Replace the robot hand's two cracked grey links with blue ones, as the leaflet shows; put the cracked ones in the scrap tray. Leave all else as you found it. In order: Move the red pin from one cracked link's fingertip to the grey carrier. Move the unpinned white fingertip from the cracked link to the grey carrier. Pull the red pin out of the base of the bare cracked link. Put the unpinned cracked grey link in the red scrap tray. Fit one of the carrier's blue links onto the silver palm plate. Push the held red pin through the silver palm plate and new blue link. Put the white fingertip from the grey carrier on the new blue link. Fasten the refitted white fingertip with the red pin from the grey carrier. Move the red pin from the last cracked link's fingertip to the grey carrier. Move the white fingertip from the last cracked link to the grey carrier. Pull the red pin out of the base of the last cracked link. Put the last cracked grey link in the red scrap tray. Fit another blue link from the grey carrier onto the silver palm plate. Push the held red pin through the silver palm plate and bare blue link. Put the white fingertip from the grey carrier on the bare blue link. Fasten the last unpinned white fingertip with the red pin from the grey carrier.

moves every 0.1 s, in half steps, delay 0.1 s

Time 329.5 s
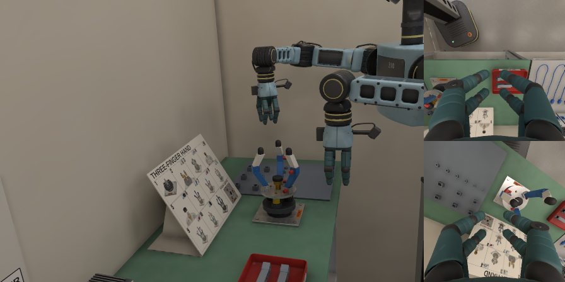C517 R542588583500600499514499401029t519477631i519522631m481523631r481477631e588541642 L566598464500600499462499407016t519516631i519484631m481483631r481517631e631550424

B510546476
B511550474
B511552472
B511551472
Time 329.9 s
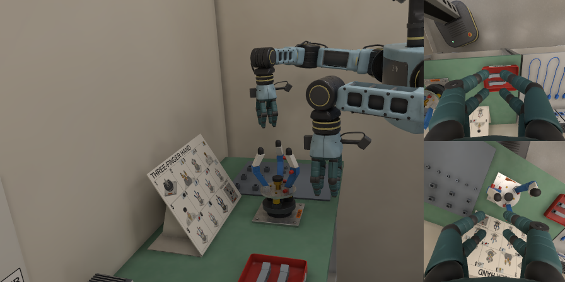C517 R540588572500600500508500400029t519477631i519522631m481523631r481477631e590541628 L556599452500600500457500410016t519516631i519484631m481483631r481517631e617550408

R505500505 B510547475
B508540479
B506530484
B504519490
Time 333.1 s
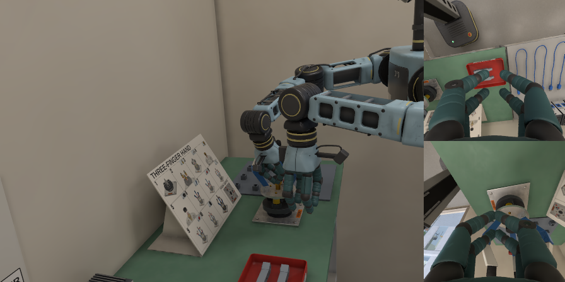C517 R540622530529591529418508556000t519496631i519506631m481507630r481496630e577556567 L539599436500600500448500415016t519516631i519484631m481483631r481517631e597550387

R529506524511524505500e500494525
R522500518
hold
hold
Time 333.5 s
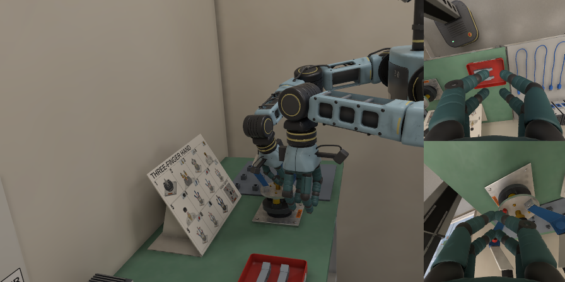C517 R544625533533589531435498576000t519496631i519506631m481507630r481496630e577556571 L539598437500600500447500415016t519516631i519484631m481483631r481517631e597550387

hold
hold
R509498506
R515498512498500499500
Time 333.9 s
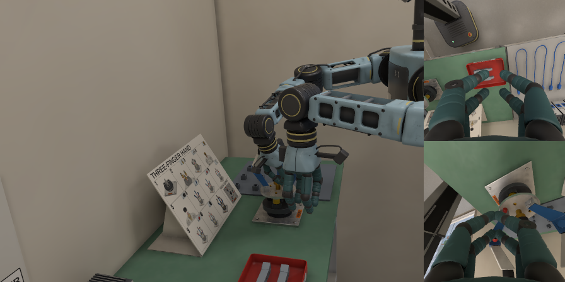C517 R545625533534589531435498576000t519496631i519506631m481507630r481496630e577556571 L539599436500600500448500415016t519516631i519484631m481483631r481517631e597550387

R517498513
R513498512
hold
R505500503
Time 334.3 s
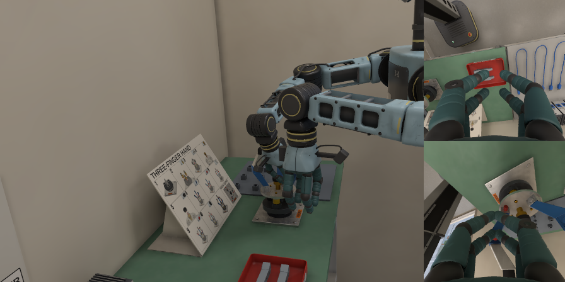C517 R547625535534589530435498576000t519496631i519506631m481507630r481496630e577556574 L539598437500600500447500415016t519516631i519484631m481483631r481517631e597550387

hold
hold
R503498503
R502498501i500481490
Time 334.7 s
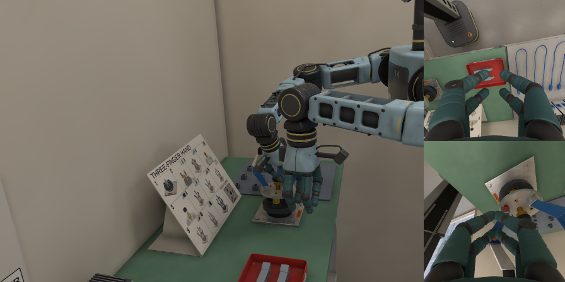C517 R547625535534589530435499576000t519496631i519506631m481507630r481496630e577556575 L539599436500600500448500415016t519516631i519484631m481483631r481517631e597550387

R488498491t500505496i500489493m500491495r500508494
R474494479499498502500t500492499i500504498m500505499r500493499
R468476479498496508500t500483500i500515500m500514501r500483501
R470454488496492515500t500484501i500516501m500515502r500483502
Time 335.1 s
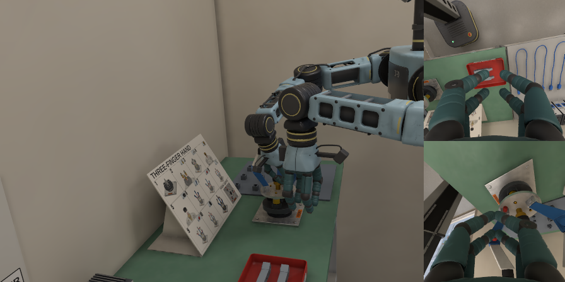C517 R545625534534589530435499576000t519494630i519507630m481508629r481495629e577556571 L539598437500600500447500415016t519516631i519484631m481483631r481517631e597550387

R480422511496486524500
R491396533494482530500
R505378551494478530500t500498500r500497500e520416590
R513372561491476527500m500501500e533416597
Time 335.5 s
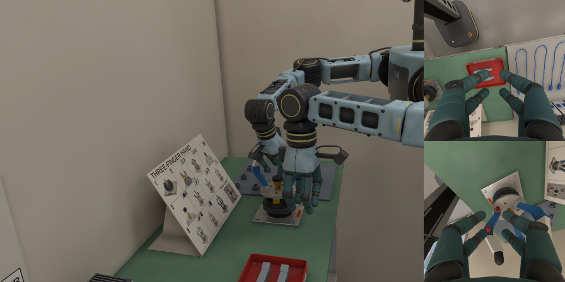C517 R540613534520593530430492571027t519478631i519522631m481521631r481479631e577548576 L539599436500600500448500415016t519516631i519484631m481483631r481517631e597550387

R519372569489472520500e544426600
R520372573484468514500e554440603
R523376578478464507500e562456603
R524378581471462501500e566470596
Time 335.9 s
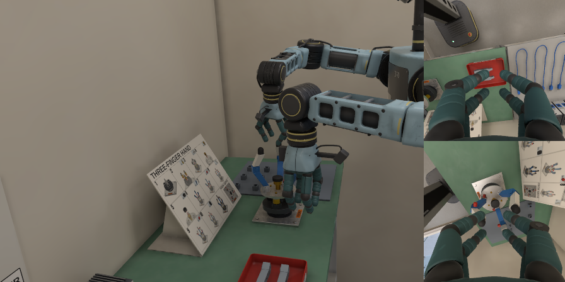C517 R541594543503597526422486562029t519477631i519522631m481522631r481478631e584535595 L539598437500600500447500415016t519516631i519484631m481483631r481517631e597551387

R523388580470462494500e565482583
R520400575471466492500
R517420562477476494500
R512440549485486496500
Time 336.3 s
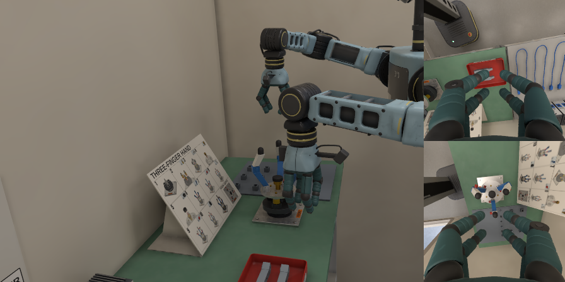C517 R545573556498600509411494544029t519477631i519522631m481522631r481478631e595531610 L539598437500600500447500415016t519516631i519484631m481483631r481517631e597551387

R509464529
hold
hold
hold
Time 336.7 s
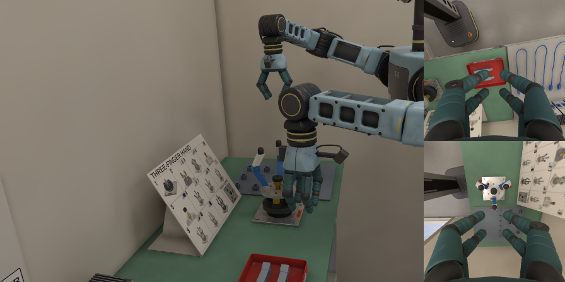C517 R546563564499600500407499537029t519477631i519522631m481522631r481478631e600530615 L539598437500600500448500415016t519516631i519484631m481483631r481517631e597551387

hold
hold
hold
hold
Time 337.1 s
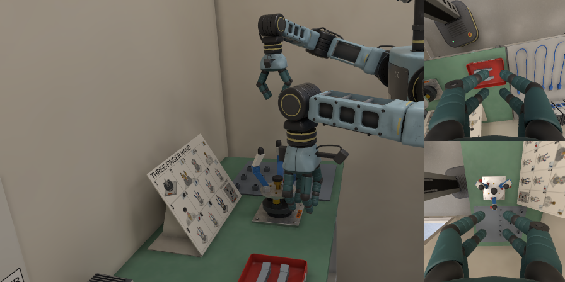C517 R546563564500600500407500537029t519477631i519522631m481522631r481478631e600530614 L539599437500600500447500415016t519516631i519484631m481483631r481517631e597551387

hold
hold
hold
hold
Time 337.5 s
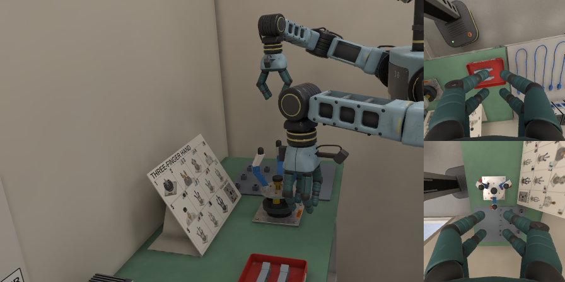C517 R546563564500600500407500537029t519477631i519522631m481522631r481478631e600530614 L539598437500600500447500415016t519516631i519484631m481483631r481517631e597551387

hold
hold
hold
hold
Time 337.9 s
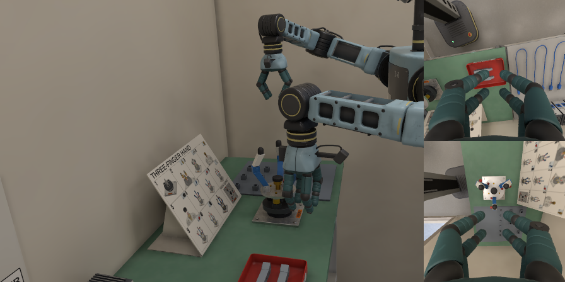C517 R546563564500600500407500537029t519477631i519522631m481522631r481478631e600530614 L539599437500600500447500415016t519516631i519484631m481483631r481517631e597551387

done
